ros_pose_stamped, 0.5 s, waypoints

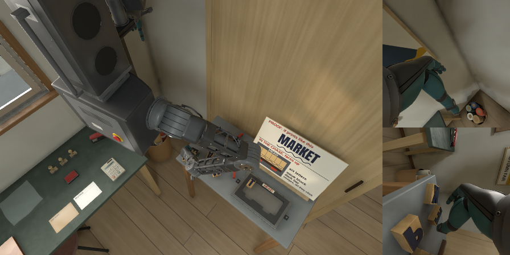R 207 -174 47, 75 -2 -66, 1 100 -1, 43, tips 15 7 125, 15 86 125, 6 44 74, -10 40 66. L 496 301 526, 1 -1 -100, -49 -87 0, 96, tips 15 12 123, 21 -106 124, 4 -106 125, -13 -107 122. Base. Camera -300 -553 1300, 44 32 -84, 50 -86 -6
right_pose: {position: {x: 0.2065, y: -0.1741, z: 0.0475}, orientation: {x: 0.003, y: 0.912, z: -0.007, w: 0.410}}
right_gripper: {position: 0.0426}
right_thumb: {thumb_x: 0.0151, thumb_y: 0.0074, thumb_z: 0.1245}
right_index: {index_x: 0.0151, index_y: 0.0862, index_z: 0.1255}
right_middle: {middle_x: 0.0060, middle_y: 0.0438, middle_z: 0.0741}
right_ring: {ring_x: -0.0097, ring_y: 0.0402, ring_z: 0.0658}
left_pose: {position: {x: 0.4962, y: 0.3009, z: 0.5261}, orientation: {x: 0.967, y: -0.253, z: 0.008, w: 0.004}}
left_gripper: {position: 0.0960}
left_thumb: {thumb_x: 0.0150, thumb_y: 0.0120, thumb_z: 0.1231}
left_index: {index_x: 0.0211, index_y: -0.1057, index_z: 0.1242}
left_middle: {middle_x: 0.0040, middle_y: -0.1062, middle_z: 0.1253}
left_ring: {ring_x: -0.0125, ring_y: -0.1069, ring_z: 0.1215}
base: {forward: 0.0000, left: 0.0000, turn_left: 0.000}

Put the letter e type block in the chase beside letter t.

right_pose: {position: {x: 0.2259, y: -0.1755, z: 0.0210}, orientation: {x: 0.005, y: 0.913, z: -0.004, w: 0.408}}
right_gripper: {position: 0.0154}
right_thumb: {thumb_x: 0.0150, thumb_y: 0.0221, thumb_z: 0.1246}
right_index: {index_x: 0.0151, index_y: 0.0752, index_z: 0.1255}
right_middle: {middle_x: 0.0060, middle_y: 0.0438, middle_z: 0.0742}
right_ring: {ring_x: -0.0097, ring_y: 0.0402, ring_z: 0.0659}
left_pose: {position: {x: 0.4963, y: 0.3009, z: 0.5263}, orientation: {x: 0.967, y: -0.254, z: 0.008, w: 0.004}}
base: {forward: -0.0001, left: -0.0002, turn_left: 0.000}
